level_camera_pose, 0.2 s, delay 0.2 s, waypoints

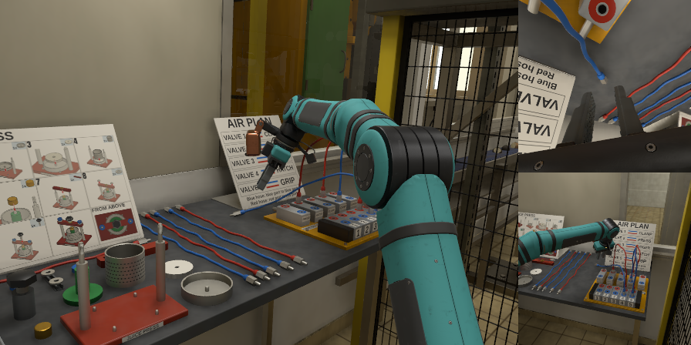R 20 298 1158, -44 90 3, -1 3 -100, 25. Base. Camera 402, 1 22 97, 100 -4 0
R505574539456590503499503400025 B500500500

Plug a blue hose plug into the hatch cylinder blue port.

R495584543461592497508500400025
